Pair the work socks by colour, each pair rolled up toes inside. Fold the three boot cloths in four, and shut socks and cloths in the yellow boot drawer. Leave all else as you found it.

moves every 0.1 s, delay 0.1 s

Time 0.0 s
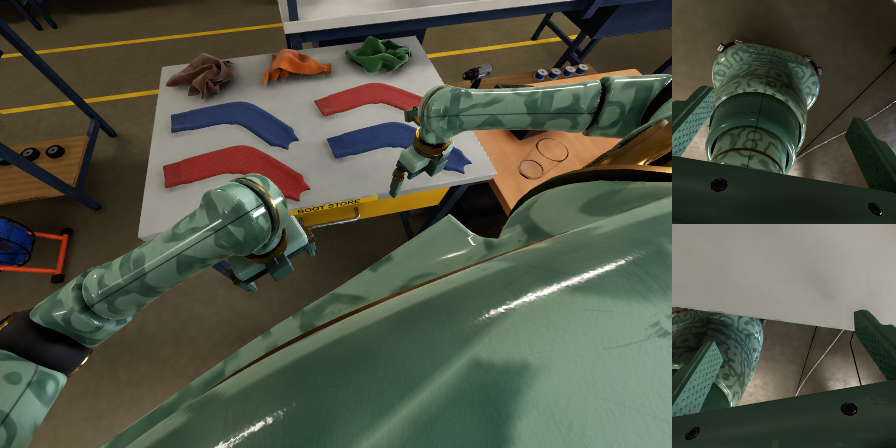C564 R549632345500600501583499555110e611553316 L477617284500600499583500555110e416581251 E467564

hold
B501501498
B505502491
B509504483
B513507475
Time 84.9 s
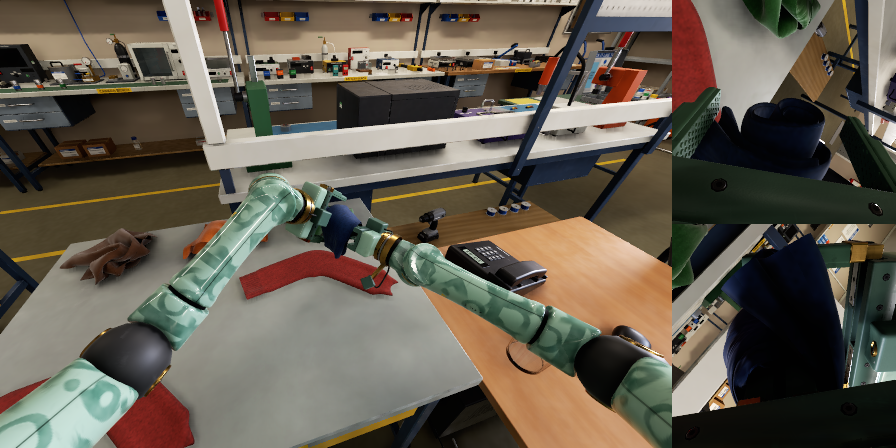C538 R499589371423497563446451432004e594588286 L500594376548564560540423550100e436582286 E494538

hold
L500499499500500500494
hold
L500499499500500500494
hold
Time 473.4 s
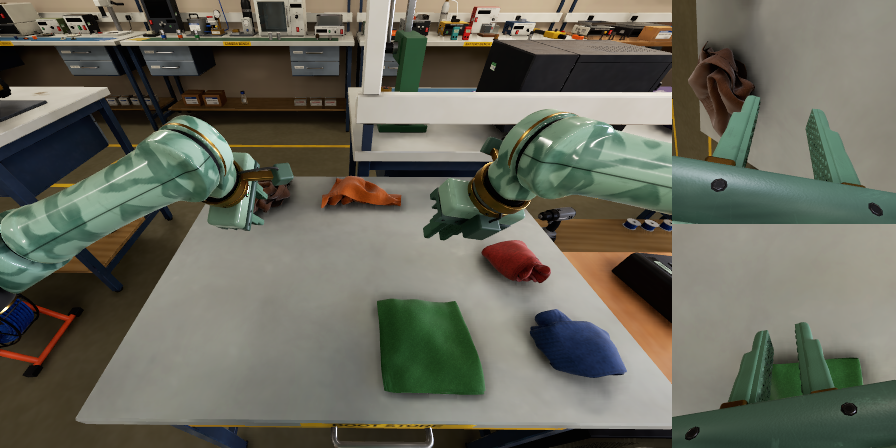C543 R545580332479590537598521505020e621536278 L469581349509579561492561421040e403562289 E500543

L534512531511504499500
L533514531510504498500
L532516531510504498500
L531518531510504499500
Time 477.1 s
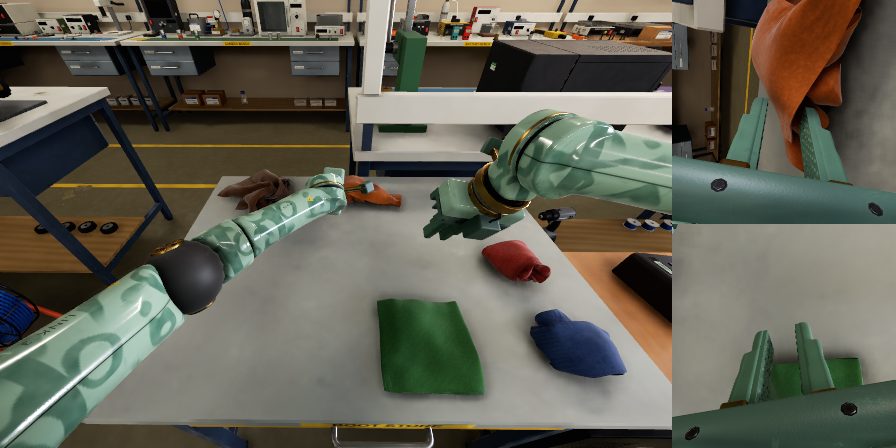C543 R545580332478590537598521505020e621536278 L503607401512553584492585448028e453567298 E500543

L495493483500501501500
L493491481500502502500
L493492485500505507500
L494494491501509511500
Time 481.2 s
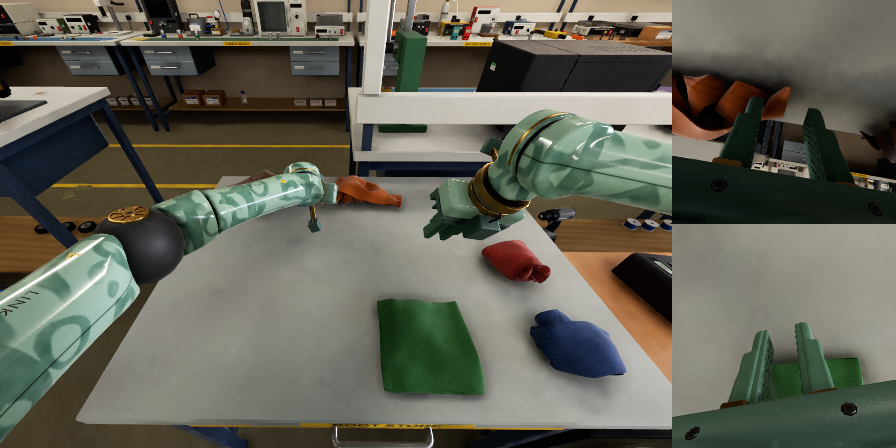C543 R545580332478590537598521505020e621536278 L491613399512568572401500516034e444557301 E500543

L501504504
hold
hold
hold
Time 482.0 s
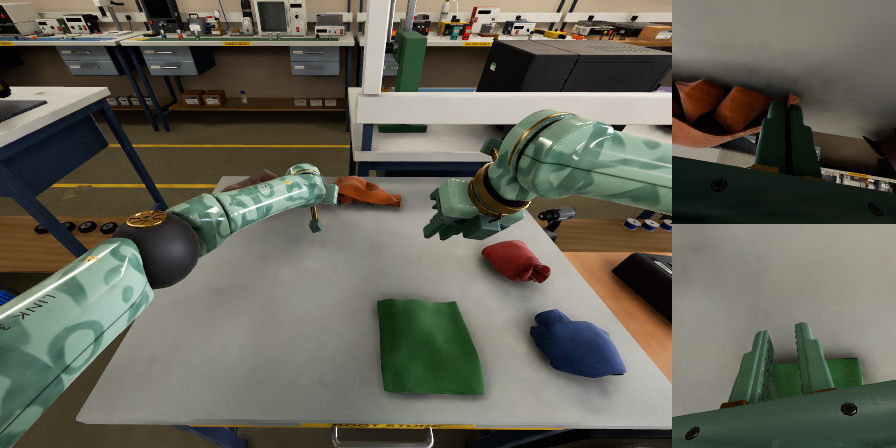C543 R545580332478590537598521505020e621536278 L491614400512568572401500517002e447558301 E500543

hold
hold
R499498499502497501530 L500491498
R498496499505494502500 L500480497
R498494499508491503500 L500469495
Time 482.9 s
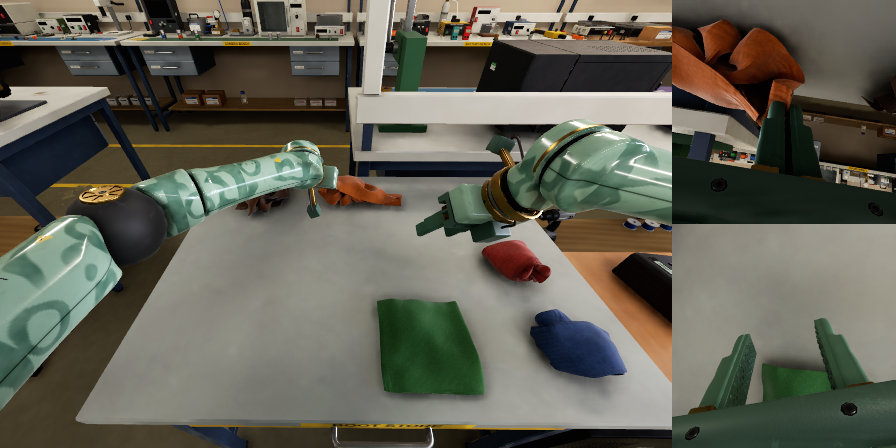C543 R544578331466583544593525525050e626540272 L491598397512568572401500516002e438549303 E500543

R498495498507491503500 L499461489496492496500
R499495499506492503500 L500462488494490495500
R499496499505493502500 L500463486494490495500
R498496499505494502500 L501464485494489495500
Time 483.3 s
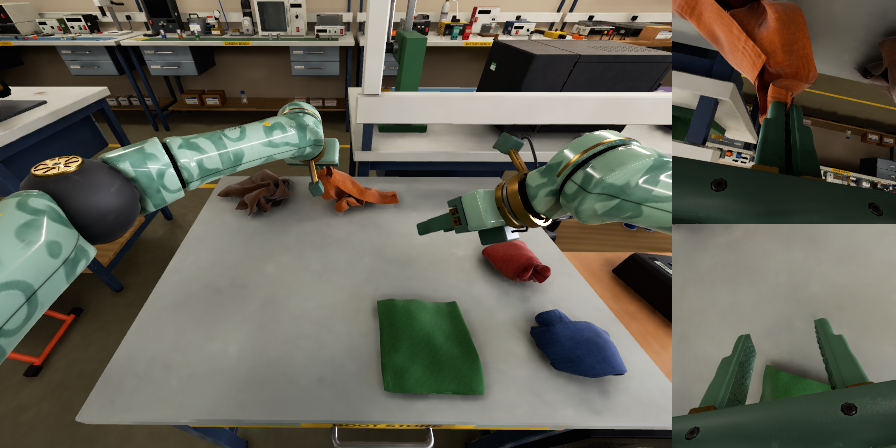C543 R543576331455576547587526541050e629542267 L491582393508571570400505507002e435540303 E500543

R498497498506494503500 L500464484493489495500e504474499
R499497498506494503500 L501464483493489495500
R499496499505493502500 L501464482494489495500
R498497499505493502500 L501464481494489495500
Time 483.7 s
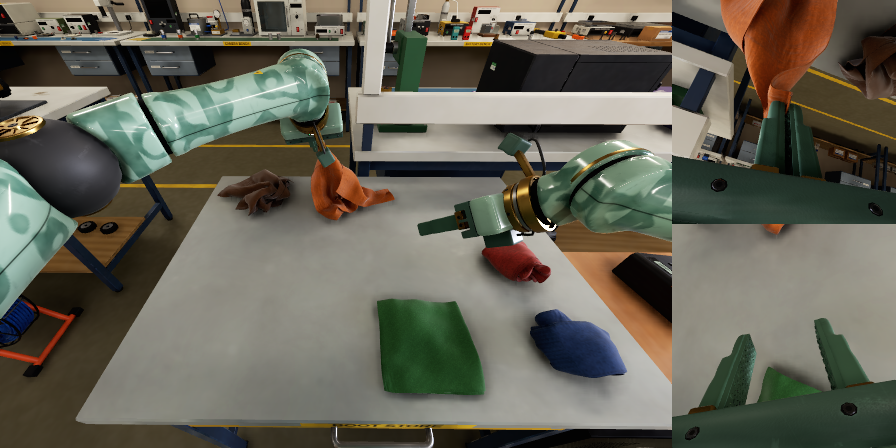C543 R543575331448570549582525551050e631543264 L491566386503577564401513490002e435530303 E500543

R498497499505494503500 L501465481494489495500
R498496498505493503500 L502465480493488494500
R498495498506493503500 L502466479493487494500
R498496498506493503500 L501466479493487495500
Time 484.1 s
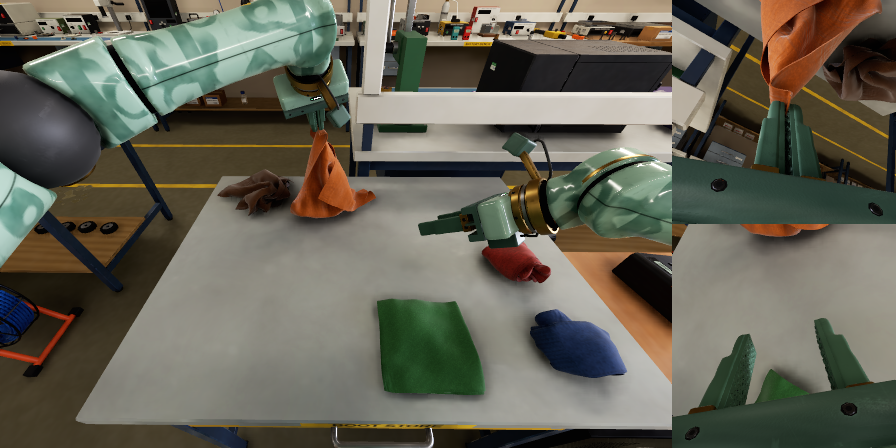C543 R542573330440564548574523563050e633545260 L492549377499583556407520470002e438518301 E500543

R498496498506492503500 L501466478493487494500
R499495498506492502500 L501467477492488494500
R499496498506493502500 L500467476492488494500
R498496498506493503500 L501468475493487494500
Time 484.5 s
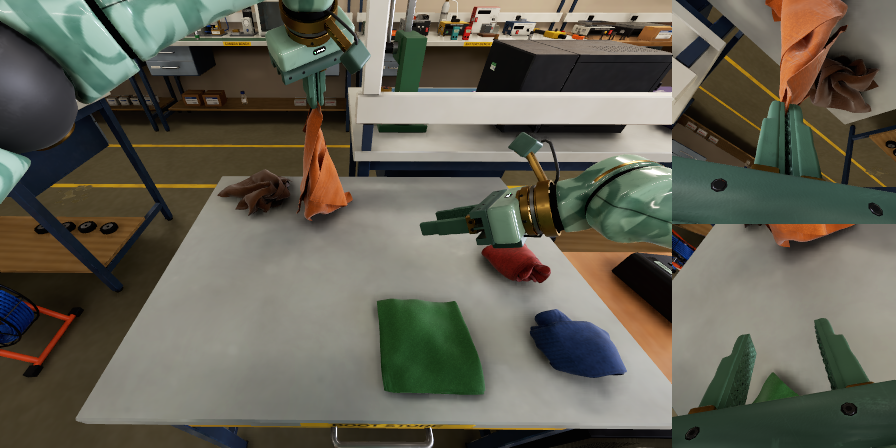C543 R541571330432557546565520573050e634545257 L492535368497588547416523451002e441508297 E500543

R498495498506492503500 L502469474493486494500e510473487
R498495497507491503500 L502471473492486494500
R498495497508491504500 L503474473492487494500
R498495497508489504500 L503477473493488494500
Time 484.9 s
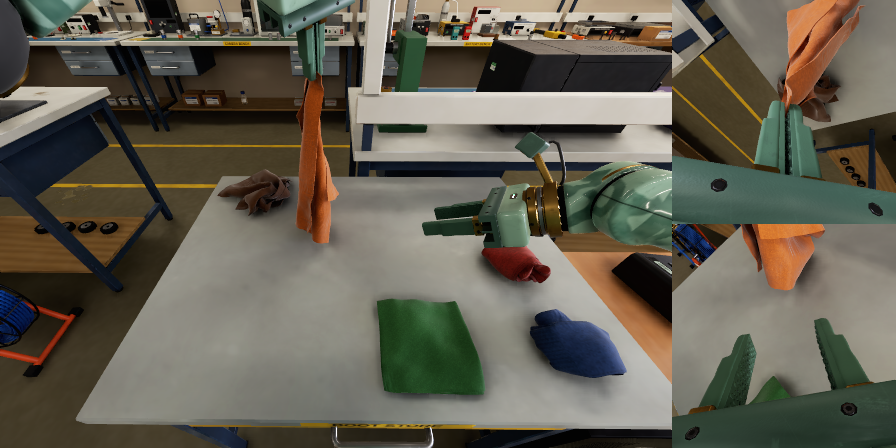C543 R540570329425551543557515581050e634546256 L492524358497592538428524435002e443500293 E500543

R498494497509488504500 L503479474494489495500
R497493496510487504500 L504482474494490495500
R498493496510488504500 L505484474494490495500
R498494496509490504500 L504488479495491496500
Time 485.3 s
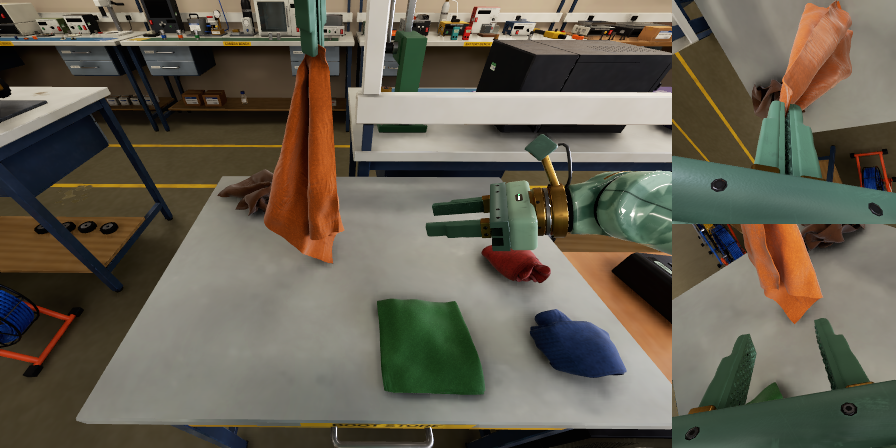C543 R540568328416541535541507591050e634549255 L494514347499595530442523422002e445492288 E500543

R498496497506493503500 L502493485496494498500
R499498499 L501497492
R500499500501499501500 L501499498499499499500
hold
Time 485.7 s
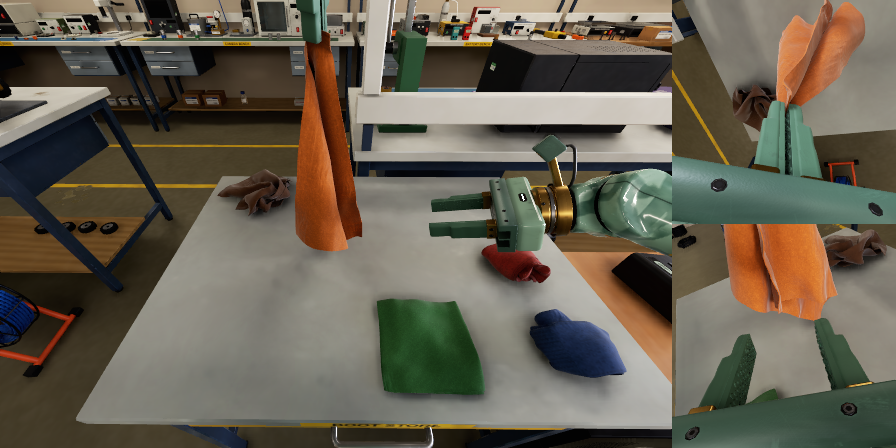C543 R539566327410534529530500595050e634552255 L495511341500597524450521416002e445489285 E500543

L500499499500500500500
hold
hold
hold
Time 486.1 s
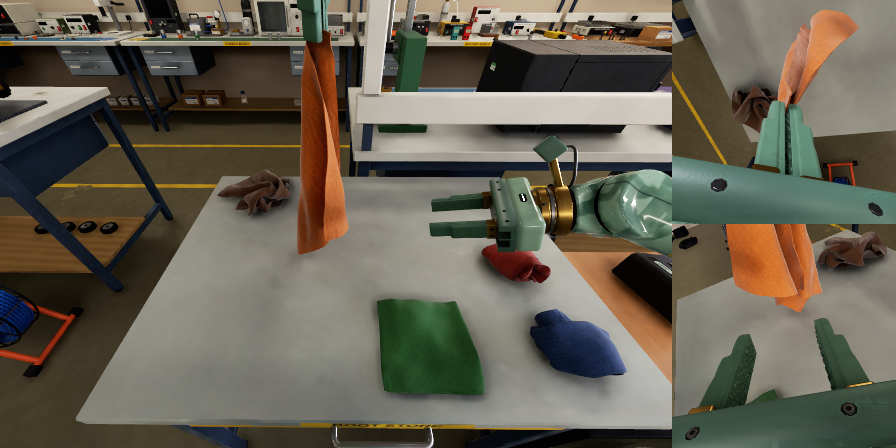C543 R539566327410534529530500595050e634552255 L495511341500597524450521416002e445489285 E500543

hold
hold
hold
hold
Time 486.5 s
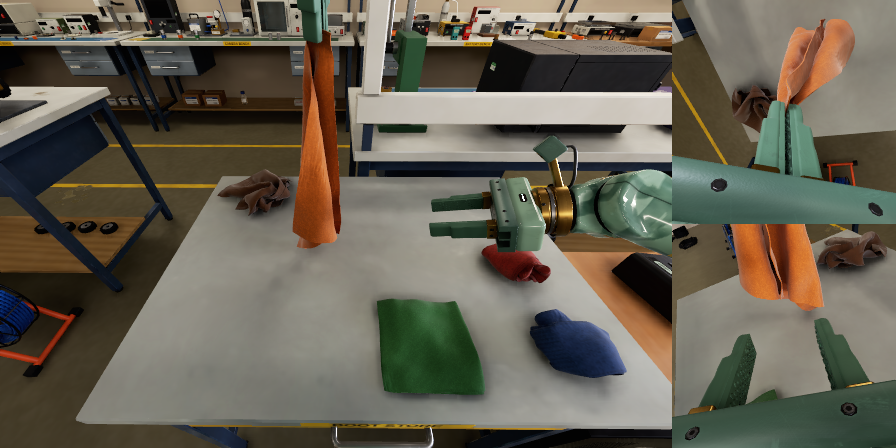C543 R539566327410534529530500595050e634552255 L495511341500597524450521416002e445489285 E500543

hold
hold
hold
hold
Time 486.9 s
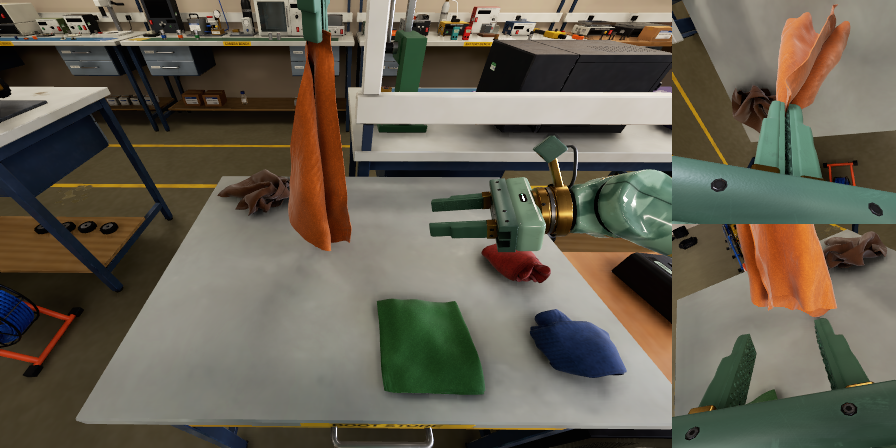C543 R539566327410534529530500595050e634552255 L495511341500597524450521416002e445489285 E500543

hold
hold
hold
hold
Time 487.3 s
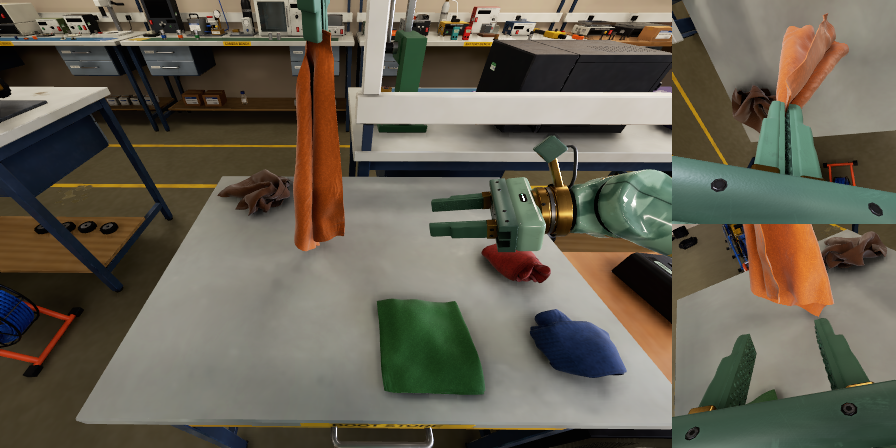C543 R539566327410534529530500595050e634552255 L495511341500597524450521416002e445489285 E500543

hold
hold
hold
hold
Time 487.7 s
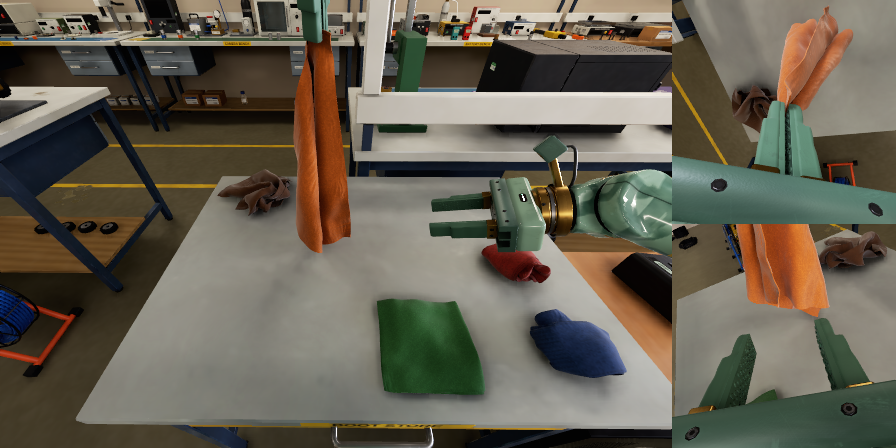C543 R539566327410534529530500595050e634552255 L495511341500597524450521416002e445489285 E500543

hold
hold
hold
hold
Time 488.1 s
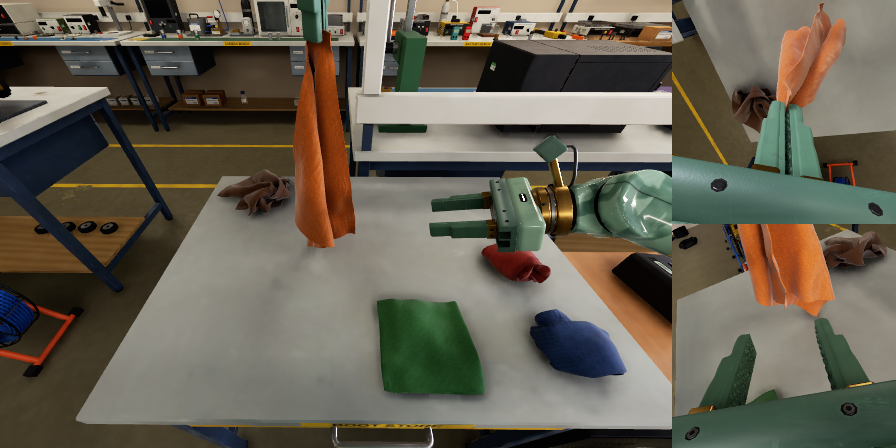C543 R539566327410534529530500595050e634552255 L495511341500597524450521416002e445489285 E500543

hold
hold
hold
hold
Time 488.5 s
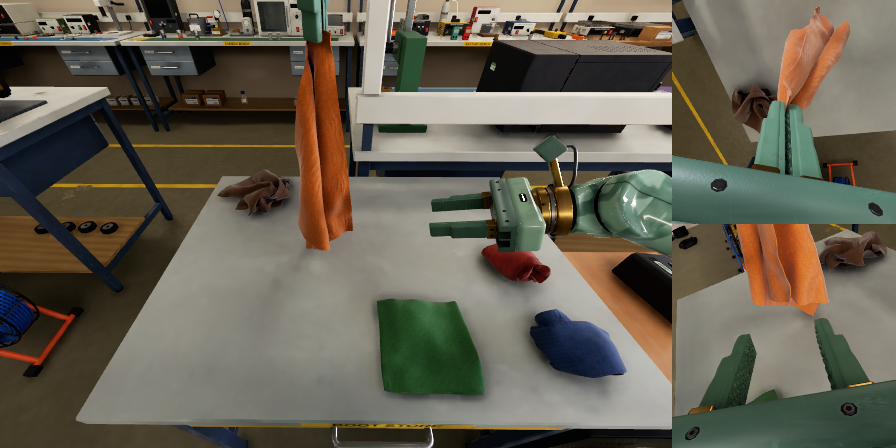C543 R539566327410534529530500595050e634552255 L495511341500597524450521416002e445489285 E500543

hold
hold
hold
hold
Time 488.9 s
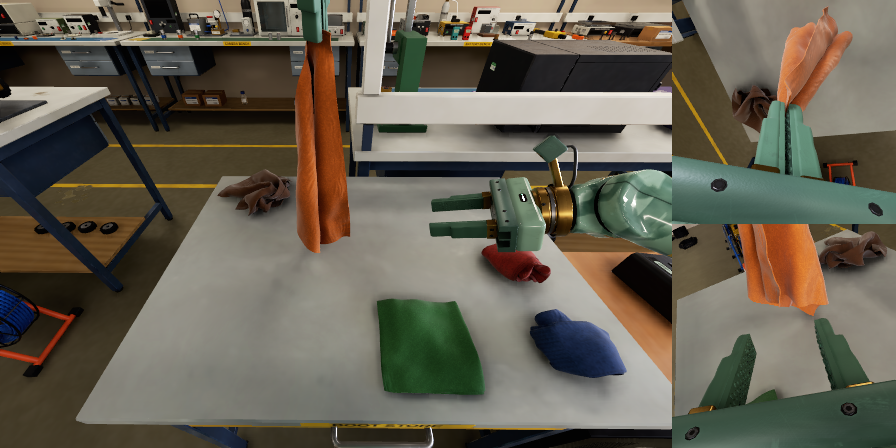C543 R539566327410534529530500595050e634552255 L495511341500597524450521416002e445489285 E500543

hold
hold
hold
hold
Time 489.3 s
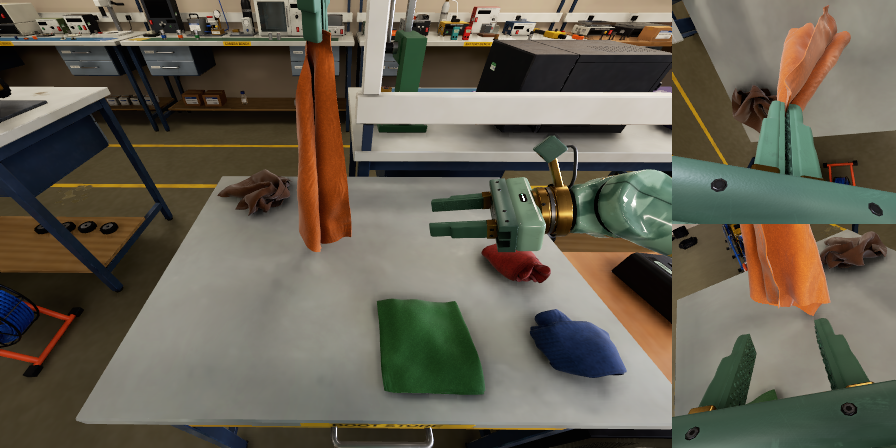C543 R539566327410534529530500595050e634552255 L495511341500597524450521416002e445489285 E500543

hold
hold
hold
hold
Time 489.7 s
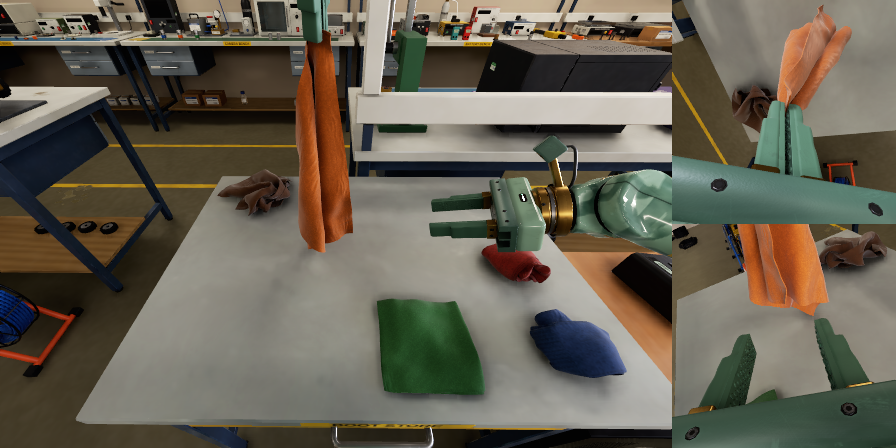C543 R539566327410534529530500595050e634552255 L495511341500597524450521416002e445489285 E500543

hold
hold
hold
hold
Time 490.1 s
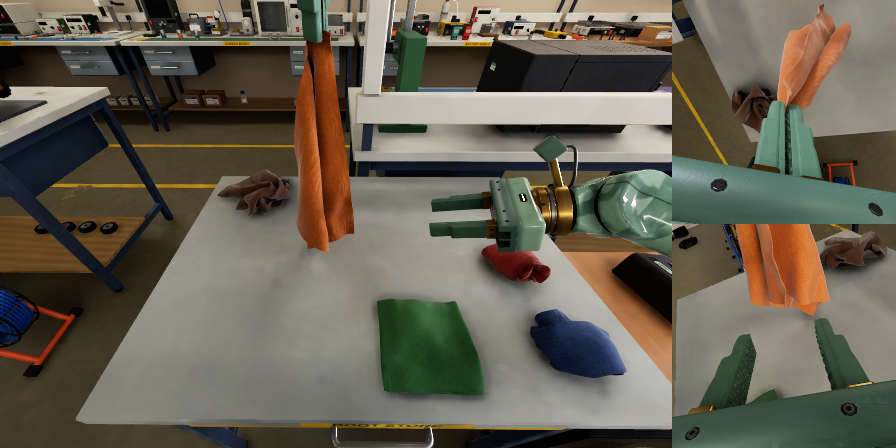C543 R539566327410534529530500595050e634552255 L495511341500597524450521416002e445489285 E500543

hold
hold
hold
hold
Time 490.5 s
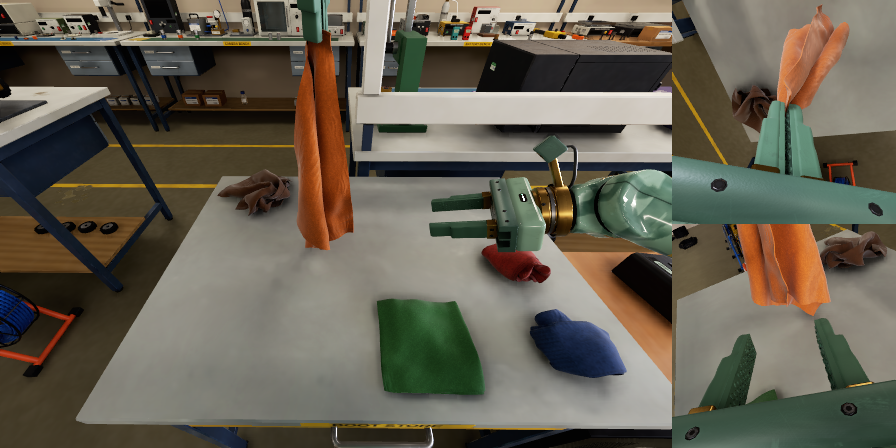C543 R539566327410534529530500595050e634552255 L495511341500597524450521416002e445489285 E500543

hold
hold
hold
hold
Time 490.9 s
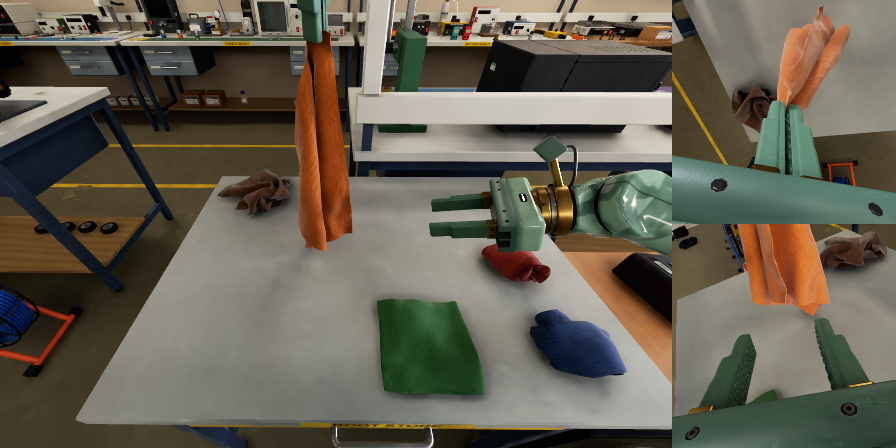C543 R539566327410534529530500595050e634552255 L495511341500597524450521416002e445489285 E500543

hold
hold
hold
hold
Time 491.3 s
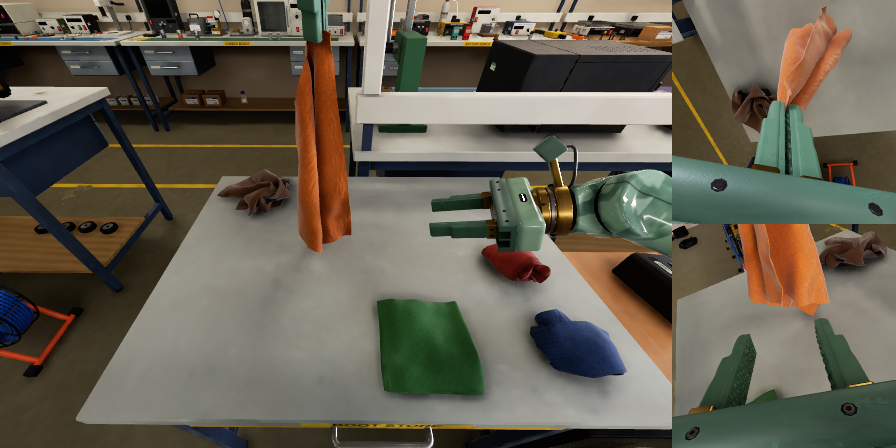C543 R539566327410534529530500595050e634552255 L495511341500597524450521416002e445489285 E500543

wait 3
R495503501500498500494
R490507504500496501500
R485511506500495502500 L499500500
R482513507501493502500
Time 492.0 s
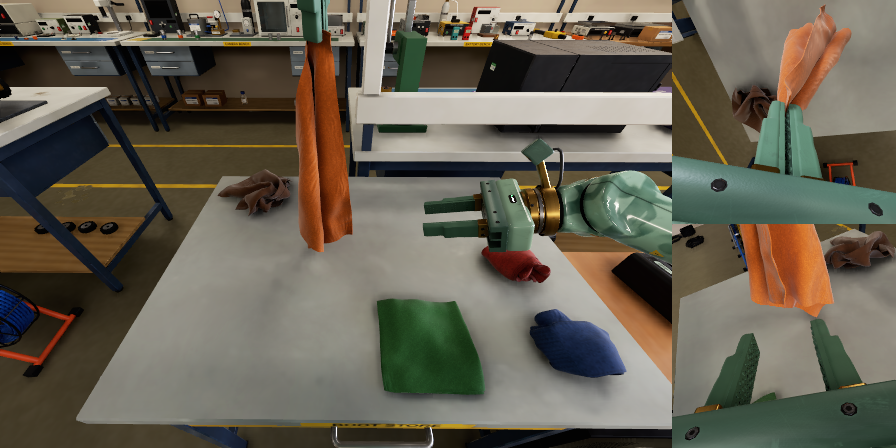C543 R536568328409533525527500596044e633554257 L495511341500597524450521416002e445489285 E500543

R480513507501492502500e485514522
R478512506500492502500e484513521
R477511504500492502500e483514520
R476511503501492503500e482515519
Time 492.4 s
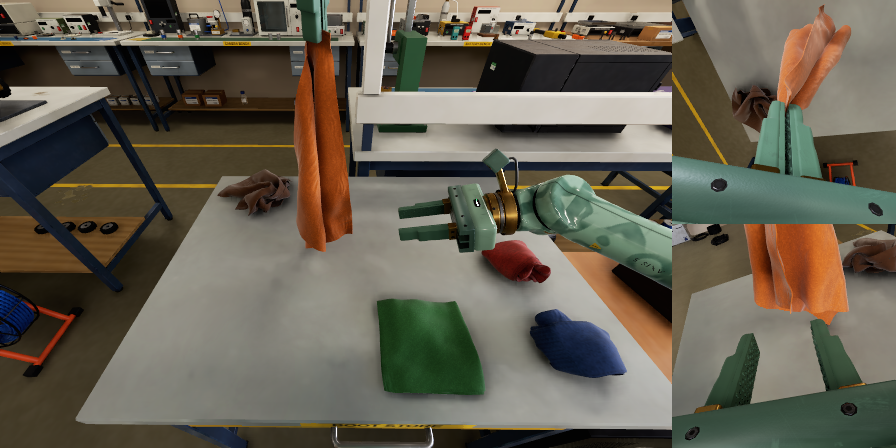C543 R526574331405529512513501599044e624562269 L495511341500597524450521416002e445489285 E500543

R476510502501494502500
R475508502500496501500
R475506501
R475506500
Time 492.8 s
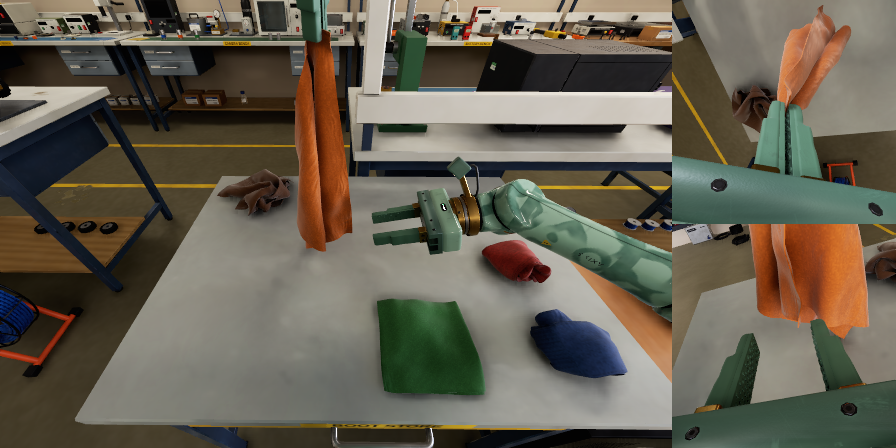C543 R515578332404527506506501600044e617566275 L495511341500597524450521416002e445489285 E500543

R475506501
R476506501
R481505501
R487503500
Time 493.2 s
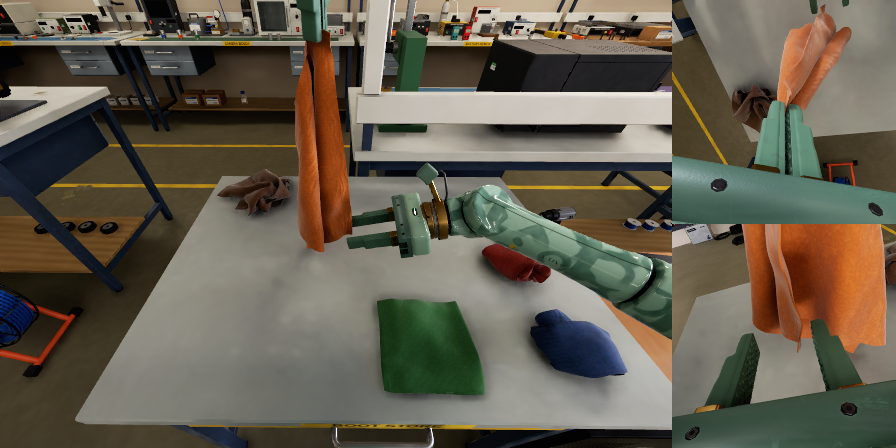C543 R505581333404527506506501600044e611569280 L495511341500597524450521416002e445489285 E500543

R494501500
hold
hold
R500499499501500500460
R500499499501500500460
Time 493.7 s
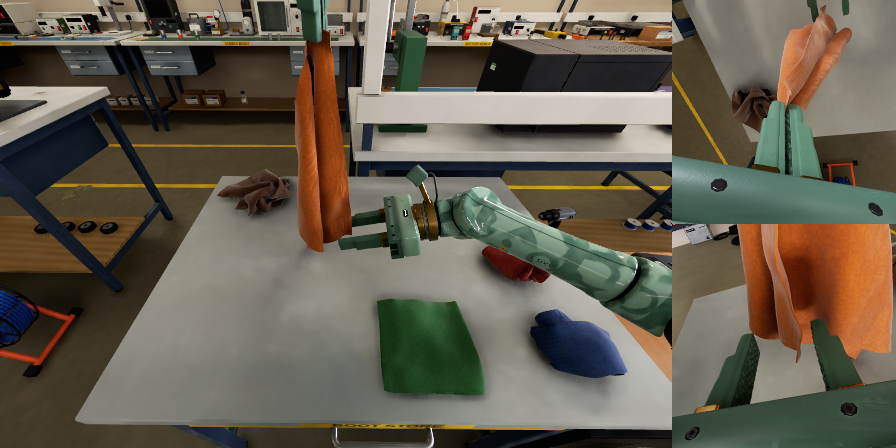C543 R503581333404527506506501600044e610569281 L495511341500597524450521416002e445489285 E500543

R500500499500500500467
hold
hold
hold
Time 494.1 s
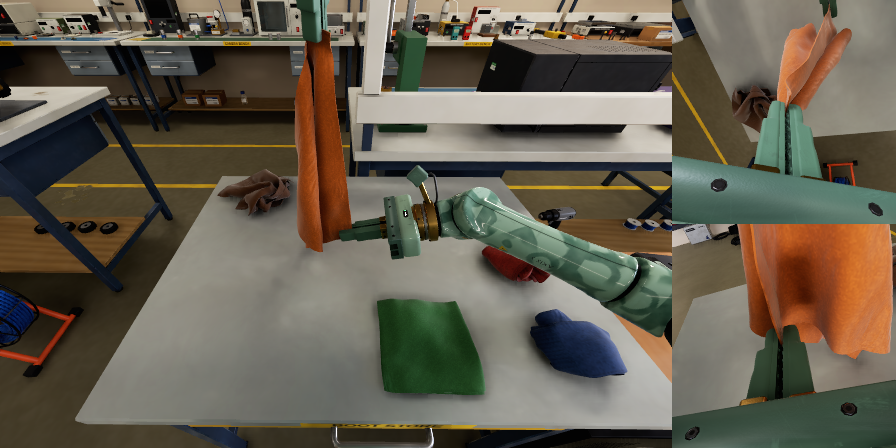C543 R503582333404527506507500600002e610569280 L495511341500597524450521416002e445489285 E500543

hold
hold
hold
hold
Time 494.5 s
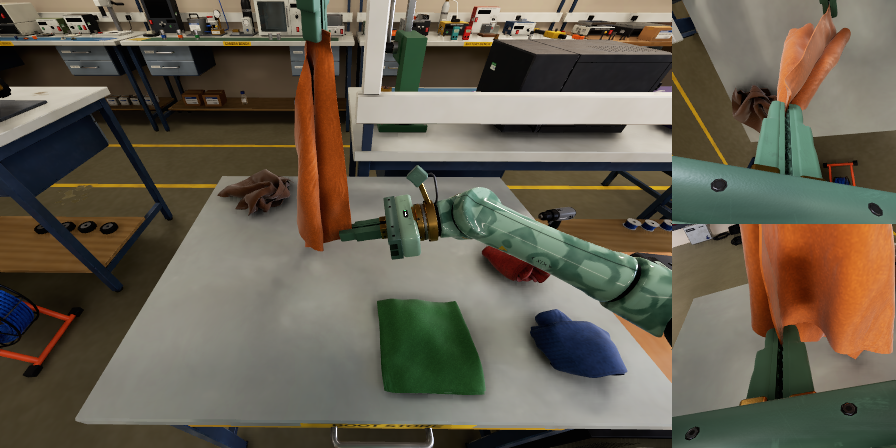C543 R503582333404527506507500600002e610569280 L495511341500597524450521416002e445489285 E500543

hold
hold
hold
R503494500501500497500 L496500498500499500500
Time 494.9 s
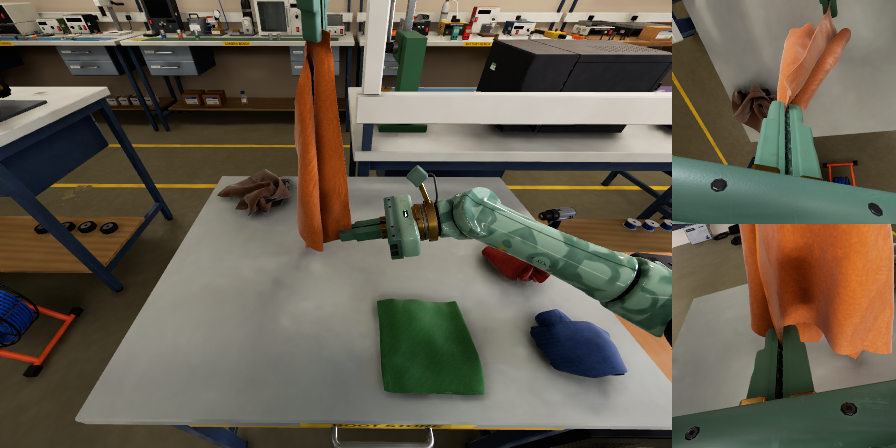C543 R503582333404527506506500600002e610569280 L495511341500597524450521416002e445489285 E500543

R506489499501501494500 L492500496500498499500
R508484498501501490500e510469505 L488500495501497499500
R510481498502501488500 L485501494501496499500
R512480499503501487500 L484502494500495499500
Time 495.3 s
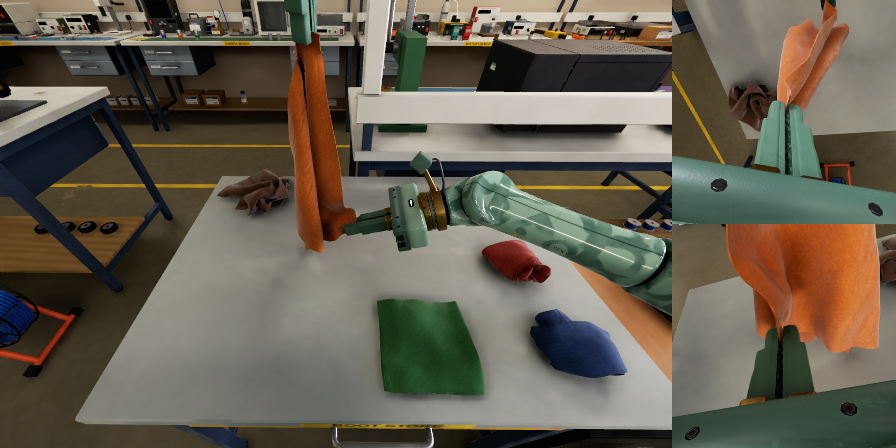C543 R506576333407537508508497600002e612562282 L491511339500597525453522414002e441488285 E500543

R512481498502501486500 L484502493500495498500
R511481498502501486500 L484503493500496498500
R510482498502502486500 L483504493500496499500
R509483497502502487500 L484504494500495499500
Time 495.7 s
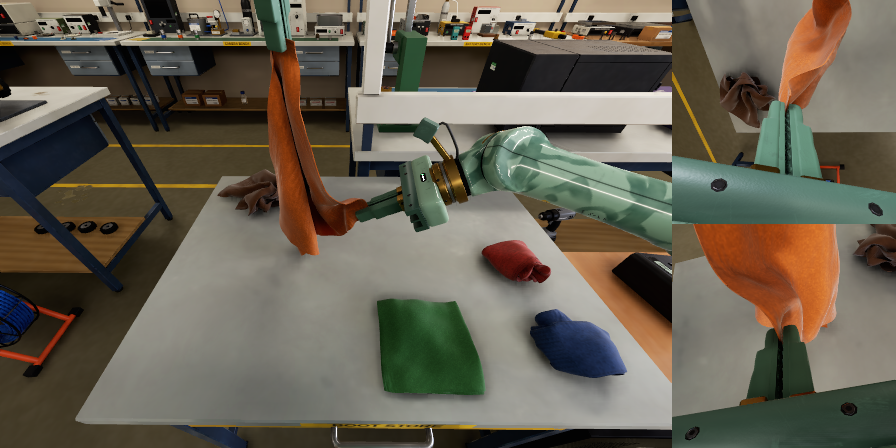C543 R511568332417554512509492599002e615548283 L485513337501597526460524412002e431488284 E500543

R509483497503501487500 L485504494500495499500
R508483497503501486500 L484505494501495499500
R507484497502501486500 L484506493501495499500
R508484497502501487500 L484507493500495498500
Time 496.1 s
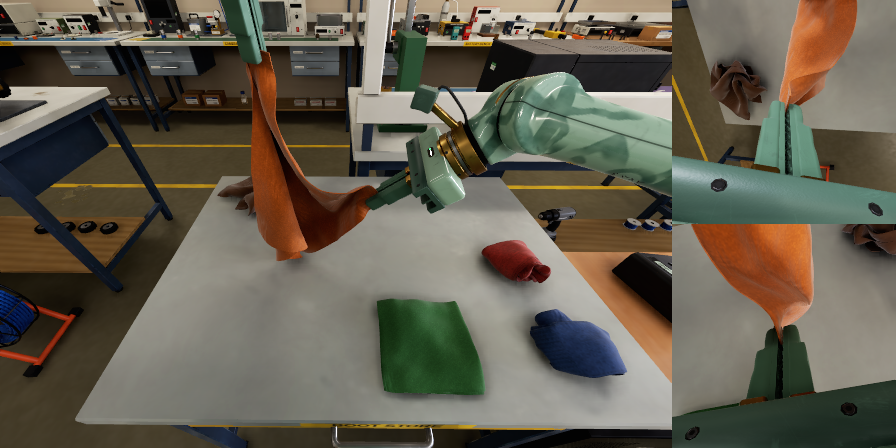C543 R515561331430569516509487599002e615536284 L478515334500596527467526409002e422488282 E500543

R509485497502501487500 L484508493500495498500
R508485496502501487500e492471501 L484509493500495499500
R507485496502502487500 L484510493500495499500
R506485495503502486500 L485511493501495499500
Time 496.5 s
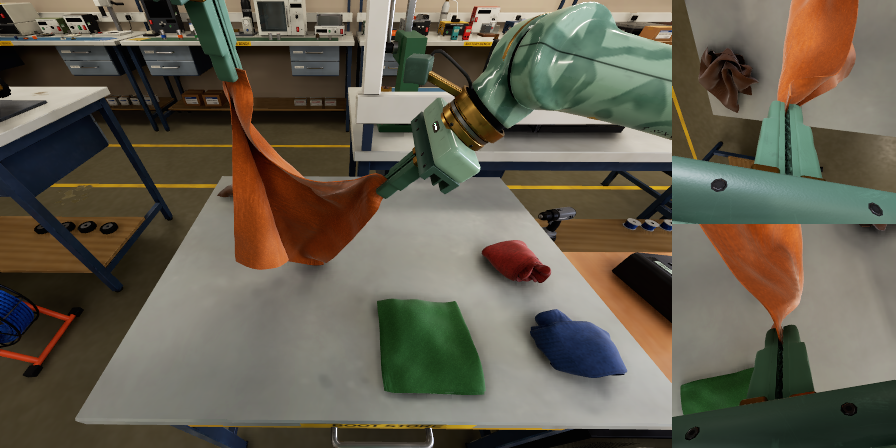C543 R519554329446582520508481598002e611522285 L470520331501596528475527407002e412490279 E500543

R506486495503501486500 L486511493501495499500
R505486496502501487500 L487511493500495498500
R504485496502501487500 L488511494500494498500
R503484496502501486500 L488511494501494499500e485503492
